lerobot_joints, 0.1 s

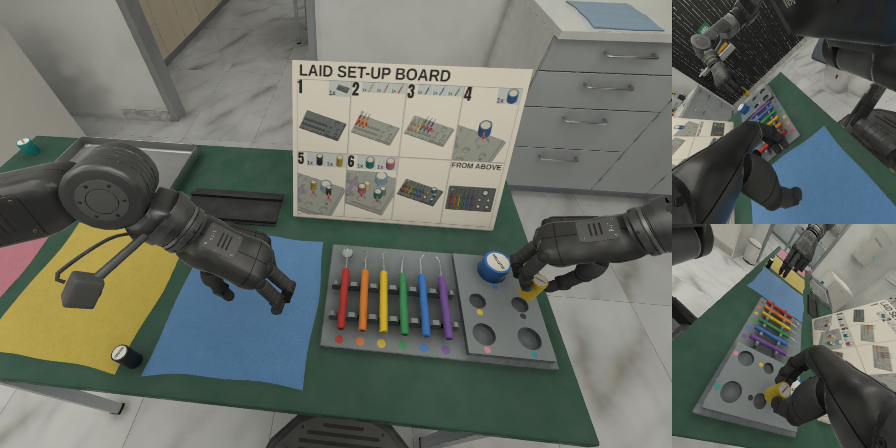R joints 45 80 -43 120 109 -67 -46, 343 -272 94, 0 0 -100, 19 98 0, 17, tips 15 29 124, 23 60 125, 6 61 125, -10 43 56, -22 42 51. L joints 83 69 -81 137 105 -59 -31, 271 147 106, 1 0 -100, 7 100 0, 58, tips 14 -10 125, 24 -83 125, 6 -83 125, -10 -40 66, -21 -39 60. Torso joints 283. Base. Head 6 49. Camera 91 7 517, 62 6 -78, 10 -100 0
{"right_j1.pos": 45.5, "right_j2.pos": 79.5, "right_j3.pos": -42.6, "right_j4.pos": 120.0, "right_j5.pos": 109.4, "right_j6.pos": -67.3, "right_j7.pos": -46.4, "right_grip.pos": 17, "right_thumb_x.pos": 15.1, "right_thumb_y.pos": 29.2, "right_thumb_z.pos": 124.2, "right_index_x.pos": 23.2, "right_index_y.pos": 60.4, "right_index_z.pos": 125.3, "right_middle_x.pos": 6.1, "right_middle_y.pos": 61.2, "right_middle_z.pos": 125.2, "right_ring_x.pos": -10.2, "right_ring_y.pos": 43.3, "right_ring_z.pos": 55.8, "right_little_x.pos": -22.0, "right_little_y.pos": 42.0, "right_little_z.pos": 50.8, "left_j1.pos": 82.6, "left_j2.pos": 69.1, "left_j3.pos": -81.3, "left_j4.pos": 136.8, "left_j5.pos": 104.8, "left_j6.pos": -59.2, "left_j7.pos": -31.1, "left_grip.pos": 61, "left_thumb_x.pos": 14.5, "left_thumb_y.pos": -9.9, "left_thumb_z.pos": 124.7, "left_index_x.pos": 24.0, "left_index_y.pos": -83.0, "left_index_z.pos": 125.2, "left_middle_x.pos": 6.4, "left_middle_y.pos": -83.4, "left_middle_z.pos": 125.5, "left_ring_x.pos": -9.9, "left_ring_y.pos": -40.3, "left_ring_z.pos": 65.9, "left_little_x.pos": -21.3, "left_little_y.pos": -38.9, "left_little_z.pos": 59.8, "t1.pos": 283.1, "forward.pos": 0.0, "left.pos": 0.0, "turn_left.pos": 0.0, "pan.pos": 5.6, "tilt.pos": 48.7}

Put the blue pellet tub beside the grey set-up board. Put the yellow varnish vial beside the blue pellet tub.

{"right_j1.pos": 46.3, "right_j2.pos": 77.0, "right_j3.pos": -42.9, "right_j4.pos": 122.0, "right_j5.pos": 106.6, "right_j6.pos": -67.3, "right_j7.pos": -42.1, "right_grip.pos": 2, "right_thumb_x.pos": 16.6, "right_thumb_y.pos": 43.2, "right_thumb_z.pos": 120.2, "right_index_x.pos": 22.5, "right_index_y.pos": 53.9, "right_index_z.pos": 123.2, "right_middle_x.pos": 5.9, "right_middle_y.pos": 54.4, "right_middle_z.pos": 122.4, "right_ring_x.pos": -10.5, "right_ring_y.pos": 42.7, "right_ring_z.pos": 56.1, "right_little_x.pos": -21.4, "right_little_y.pos": 41.2, "right_little_z.pos": 51.1, "left_j1.pos": 80.6, "left_j2.pos": 79.5, "left_j3.pos": -79.6, "left_j4.pos": 137.4, "left_j5.pos": 112.1, "left_j6.pos": -62.6, "left_j7.pos": -44.0, "left_grip.pos": 61, "left_thumb_x.pos": 14.5, "left_thumb_y.pos": -9.9, "left_thumb_z.pos": 124.8, "left_index_x.pos": 23.9, "left_index_y.pos": -82.6, "left_index_z.pos": 125.1, "left_middle_x.pos": 6.4, "left_middle_y.pos": -83.2, "left_middle_z.pos": 125.5, "left_ring_x.pos": -9.9, "left_ring_y.pos": -40.3, "left_ring_z.pos": 66.0, "left_little_x.pos": -20.6, "left_little_y.pos": -39.0, "left_little_z.pos": 59.1, "t1.pos": 283.1, "forward.pos": 0.0, "left.pos": -0.1, "turn_left.pos": 0.0, "pan.pos": 5.8, "tilt.pos": 48.6}
